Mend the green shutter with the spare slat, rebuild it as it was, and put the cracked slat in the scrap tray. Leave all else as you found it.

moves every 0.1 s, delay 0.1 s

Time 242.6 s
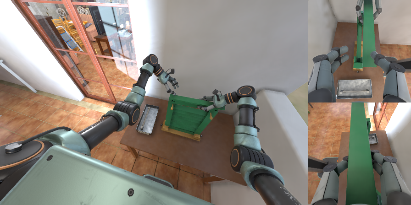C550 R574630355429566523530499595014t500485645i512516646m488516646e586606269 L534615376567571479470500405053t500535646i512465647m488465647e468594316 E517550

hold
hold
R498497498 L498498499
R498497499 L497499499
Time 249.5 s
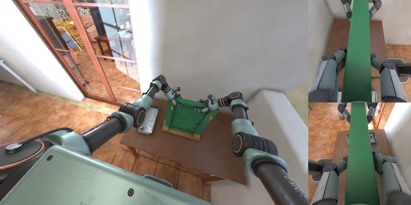C550 R576647365426563525531499595014t500486644i512517646m488517646e588595280 L548646374568570479470502405014t500514645i512483646m488483646e476594315 E517550

R499505499t500515493i500487496m500488496 L498506499t500483493i500513496m500513496
R499500499t500505498i500496499m500496499 L498500499t500494498i500504499m500504499
R499499499t500499500i500501500m500501500 L499500499t500501500i500499500m500499500
Rt500498500i500502500m500502500 L499500499t500502500i500498500m500498500
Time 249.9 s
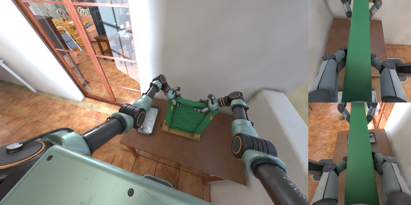C550 R575646364426563524531500595016t500484645i512517646m488517646e587596278 L547645373568571479470500405015t500515645i512482646m488482646e475595313 E517550

Rt500498500i500504500m500504500 Lt500502499i500496500m500497500
R498499497t500497500i500505500m500504500 Lt500503499i500495500m500496500
Rt500486500i500512500m500512500 Lt500514499i500488500m500488500
Rt500478500i500519500m500520500 Lt500520500i500485500m500484500
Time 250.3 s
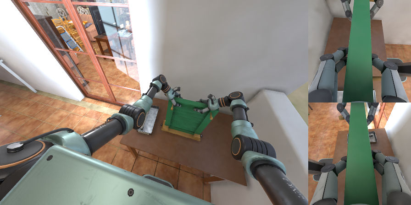C550 R575646363426564524531500595024t500480645i512521646m488521646e586598276 L547645372567571479470500405023t500519645i512478646m488479646e475596312 E517550

Rt500473500i500525500m500526500 Lt500515500i500489500m500488500
Rt500473500i500528500m500528500
Rt500474500i500525500m500529500
R500498498t500473500i500528500m500524501 L498498498
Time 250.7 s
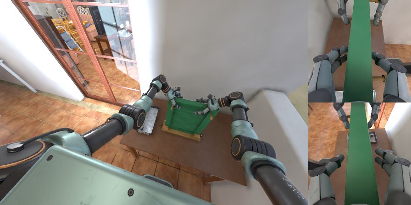C550 R575646363426564524531500595084t500449646i512550647m488550647e586598276 L547645372567571479470500405053t500536645i512466646m488466646e475596312 E517550

R506493496t500480500 L493493500
R513486494t500491500i500512499m500509500 L487488502
R521479491t500496500m500506500 L482482503
R523477489t500497500 L480479503
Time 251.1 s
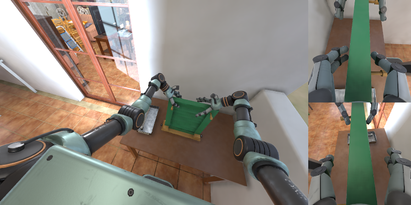C550 R579643362427564524531500595126t500427646i512573647m488571647e588598275 L544642373567571479470500405054t500536645i512465646m488465646e473597311 E517550

R518477487502502497500t500498500m500501500 L482476504
R508480486504504495500 L487477504
R503481484506505493500 L489476505
R499483480506505492500 L492475506501499501500
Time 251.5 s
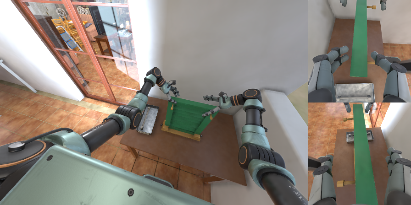C550 R586634357431566529534495594126t500425646i512574646m488573647e592602269 L538633375567571479470500405054t500536645i512465646m488465646e470598312 E517550

R496486476507506491500 L495473507502498502500
R493489472507507491500 L497475508503498503500
R491494466508508491500 L497483507503497503500
R488500460508509490500 L496492505503497503500
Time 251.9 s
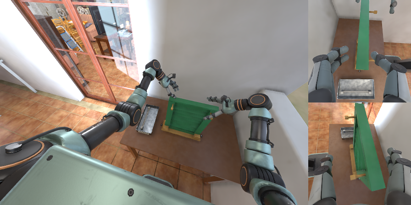C550 R585629347444571542541481589126t500425646i512574646m488573647e592613254 L536623379565574483472502404054t500536645i512465646m488465646e470594315 E517550

R487508454507510489500 L496497502502498502500
R486514451507511488500
R487523450507511488500
R489530453507511488500 L499499499
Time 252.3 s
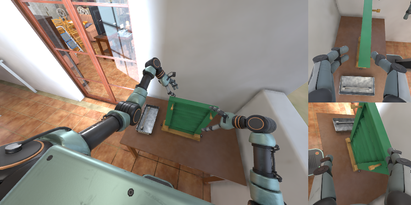C550 R580634329464574557550464579126t500425646i512574646m488574647e591623228 L535622381564575486475503403054t500536645i512465646m488465646e470594315 E517550

R494539464505511489500
R500544476504511490500
R503540487503509492500
R503530494502506494500
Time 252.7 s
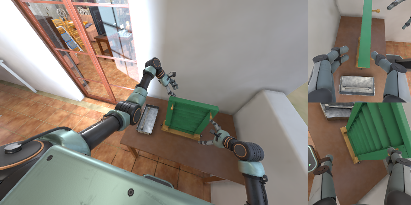C550 R580650317485573566555451567126t500425646i512574646m488574647e579626203 L535622381564575486475503403054t500536645i512465646m488465646e470594316 E517550

R502516498
R501507499500501499500
hold
hold
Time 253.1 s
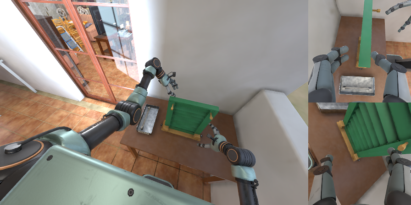C550 R581657316490573568555448565126t500425646i512574646m488573647e572627199 L535622381564575486475503403054t500536645i512465646m488465646e470594316 E517550

hold
hold
B498502503
R499499499 B492507513
B482516529
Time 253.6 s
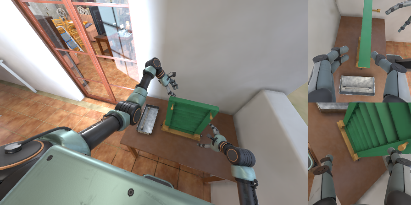C550 R581657316490573567555448565126t500425646i512574646m488573647e572627199 L535623381564575486475503403054t500536645i512465646m488465646e470594316 E517550

B471525546
B463531559
B457535567
B454537571
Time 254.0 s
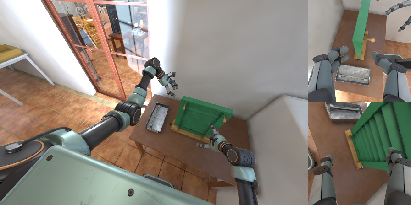C550 R579657315490573567556448565126t500425646i512574646m488573647e569627197 L534623380564576486474503403054t500536645i512465646m488465646e468594314 E517550

B456536568
B461532562
B469525550
B478518536
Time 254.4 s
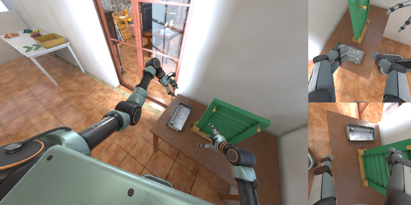C550 R582656316490573568555447565126t500425646i512574646m488573647e574627199 L536622381565575486475504403054t500536645i512465646m488465646e473594316 E517550

B489509519
hold
hold
hold
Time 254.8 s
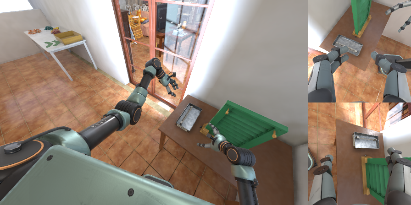C550 R582656316490573568555447565126t500425646i512574646m488573647e574627200 L536622382565575486475504403054t500536645i512465646m488465646e473593317 E517550

hold
hold
hold
hold
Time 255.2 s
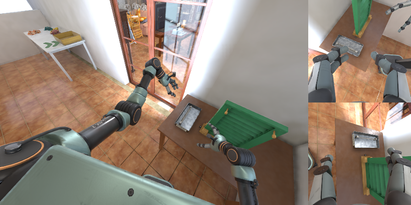C550 R580657315490573567555448565126t500425646i512574646m488573647e571627198 L535623381564575486475503403054t500536645i512465646m488465646e470594315 E517550

hold
hold
hold
R504496502502502498500
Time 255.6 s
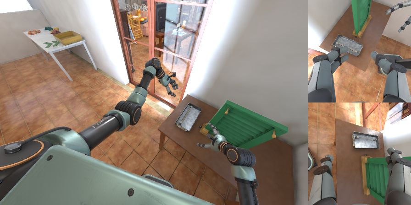C550 R581657316490573568555448565126t500425646i512574646m488573647e572627199 L535623381564575486475503403054t500536645i512465646m488465646e470594316 E517550

R509491505504504496500
R517487511507507493500
R524483516509510491500
R528482518510511490500
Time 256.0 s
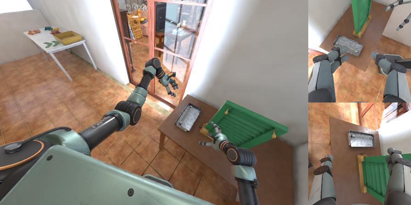C550 R585654319497570572556442559126t500425646i512574646m488574647e572627200 L535622381564575486475504403054t500536645i512465646m488465646e470594316 E517550

R529481518510511489500
R529481518510511489500
R529480518510512489500
R529479518511512489500
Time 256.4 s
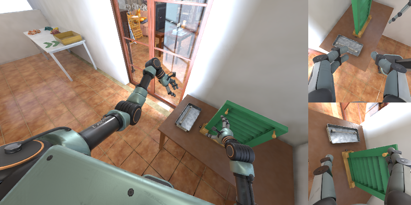C550 R598646327519558579554426541126t500425646i512574646m488574647e570628203 L535623381564575486475503403054t500536645i512465646m488465646e470594316 E517550

R529480517511511489500
R530479518511511488500
R529479519510511489500
R528479518510511489500
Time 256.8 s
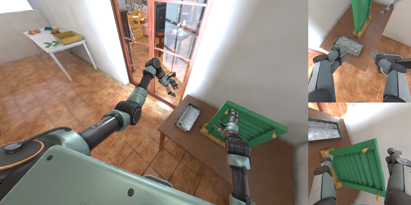C550 R611638335540541582546414521126t500425646i512574646m488574647e569629210 L535622381564575486475504403054t500536645i512465646m488465646e470594316 E517550

R527480517510511490500
R520484513508508492500
R514488509505505494500
R507493503
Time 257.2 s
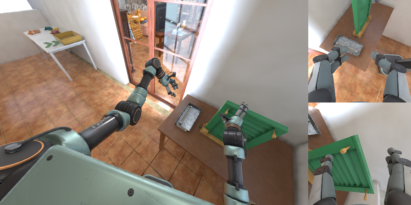C550 R622630342555524580536407503126t500425646i512574646m488574647e569630219 L535623381564575486475503403054t500536645i512465646m488465646e470594316 E517550

R502497500501501499500
hold
hold
R503500504500501499500
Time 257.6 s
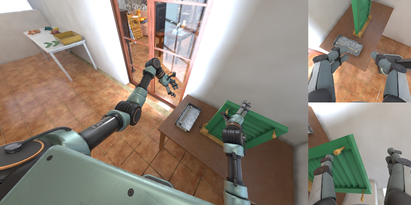C550 R624628343558520579533406500126t500425646i512574646m488573647e569630221 L535622381564575486475503403054t500536645i512465646m488465646e470594316 E517550

R506502509
R507502510
R507501508
R506498507
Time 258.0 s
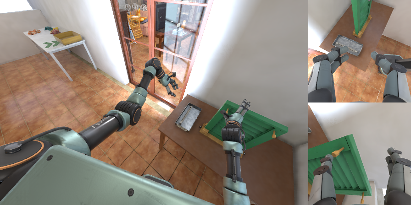C550 R627629346559520579532405500126t500425646i512574646m488573647e570629224 L535623381564575486475503403054t500536645i512465646m488465646e470594316 E517550

R506495506
R506495507t500502500
R508496509
R509498510t500507502
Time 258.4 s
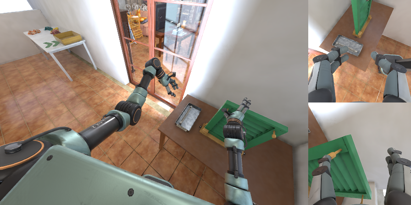C550 R629628349558521578533406500126t500420643i512574646m488573647e573629228 L535622381564575486475504403054t500536645i512465646m488465646e471594316 E517550

R508497509t500509503
R506496507t500513506
Rt500517508
Rt500519509
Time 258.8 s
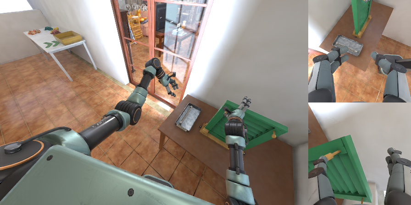C550 R631629352558523578534406502126t500414640i512574646m488573647e575628231 L536622381564575486475504403054t500536645i512465646m488465646e471594316 E517550

Rt500522509
Rt500523509
Rt500523509
Rt500520507
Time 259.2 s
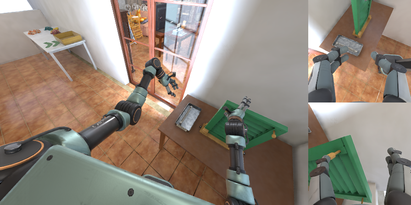C550 R631629352558523578534406503126t500421643i512574646m488573647e575628231 L536622381564575486475504403054t500536645i512465646m488465646e471594317 E517550

Rt500518506
Rt500515505
Rt500512504
Rt500511504
